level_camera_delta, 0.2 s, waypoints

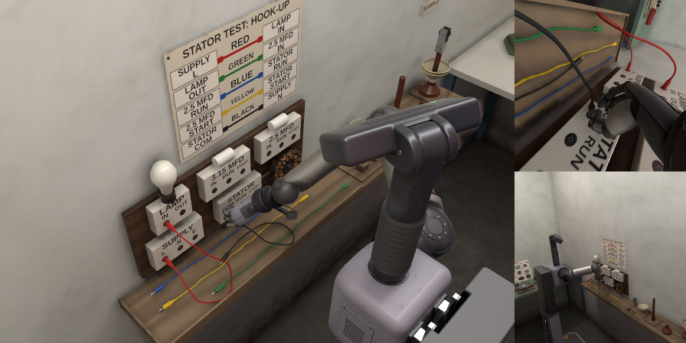R -83 1072 938, -44 63 64, -72 18 -67, 0, tips 15 31 87, 16 48 88, 5 37 62, -8 34 55. Base. Camera 1181, -1 70 72, 100 1 0

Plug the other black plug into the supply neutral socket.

R525479477491506499505t500494503i498506504m500500501r500500501 B500500500
